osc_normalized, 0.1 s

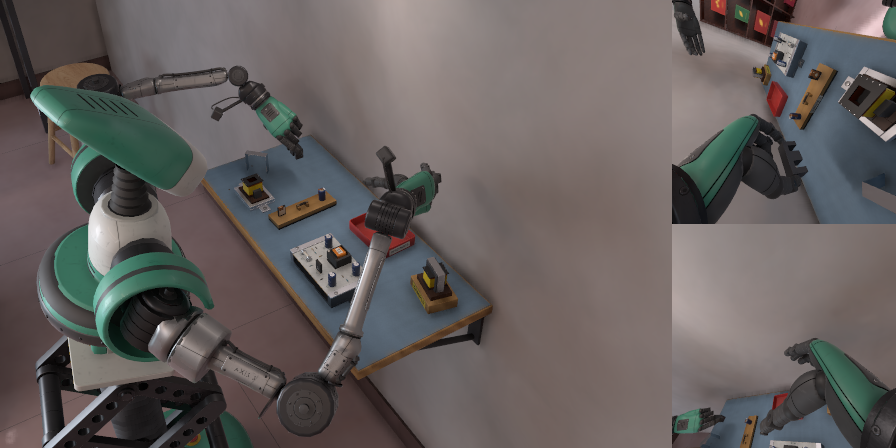R 558 -89 336, -2 92 -39, 100 1 -3, 96, tips 15 -12 123, 21 106 124, 4 106 125, -13 107 122, -28 104 102. L 493 398 113, 52 10 -85, -16 99 2, 33, tips 15 -13 124, 15 -77 125, 6 -45 63, -10 -43 56, -22 -42 51. Base. Camera 52 -1153 1205, 26 72 -64, 94 -35 -1

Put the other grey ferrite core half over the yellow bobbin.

[0.000, 0.000, 0.000, 0.000, 0.000, 0.000, -1.00, 0.000, 0.000, 0.000, 0.000, 0.000, 0.000, 0.000, 0.000, 0.000, 0.000, 0.000, 0.000, 0.000, 0.000, 0.000, -0.139, -0.033, 0.011, -0.001, -0.004, 0.004, 0.64, 0.000, 0.000, 0.000, 0.000, 0.000, 0.000, 0.000, 0.000, 0.000, 0.000, 0.000, 0.000, 0.000, 0.000, 0.000, 0.000, 0.000, 0.000]
